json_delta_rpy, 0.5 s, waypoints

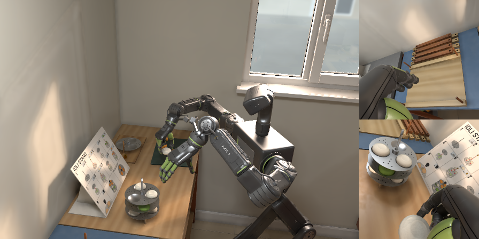R 389 -302 205, -6 16 -98, 94 34 0, 31, tips 15 14 124, 15 76 125, 6 45 66, -10 41 59, -22 41 53. L 502 202 423, 0 0 -100, -100 0 0, 96, tips 15 12 123, 21 -106 124, 4 -106 125, -13 -107 122, -28 -104 102. Base. Camera 869 1217 1194, -30 -84 -45, -94 33 3

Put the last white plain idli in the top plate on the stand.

{"right": {"position": {"x": 118.9, "y": 147.3, "z": 61.9}, "rotation": {"roll": 0.0, "pitch": 0.0, "yaw": -31.4}, "grip": 0.17, "thumb": {"thumb_x": 0.2, "thumb_y": 5.4, "thumb_z": -0.5}, "index": {"index_x": 0.5, "index_y": -5.5, "index_z": -0.6}, "middle": {"middle_x": 0.0, "middle_y": 0.0, "middle_z": -0.1}, "ring": {"ring_x": -0.1, "ring_y": 0.1, "ring_z": -0.1}, "little": {"little_x": 0.3, "little_y": 0.0, "little_z": -0.1}}, "left": {"position": {"x": 0.4, "y": 1.0, "z": -0.3}, "rotation": {"roll": -0.1, "pitch": 0.0, "yaw": 0.0}}}
